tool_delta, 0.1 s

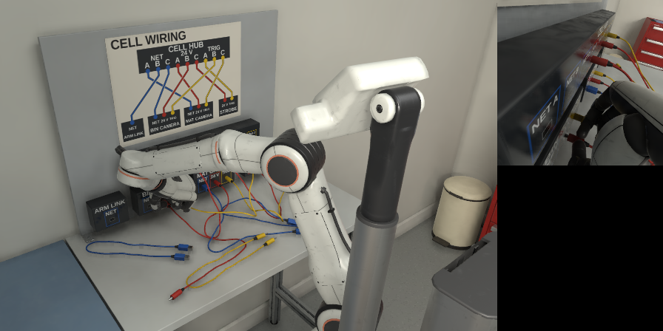R -234 723 1086, -25 92 31, 77 0 64, 0, tips 25 53 155, 26 79 157, 9 64 89, -14 62 79, -31 59 72. Base. Camera 772, 1 47 88, 100 -1 0

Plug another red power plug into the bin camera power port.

R504499500500499502500t505524486i505478485m500500500r500500499l501500500 B500500500
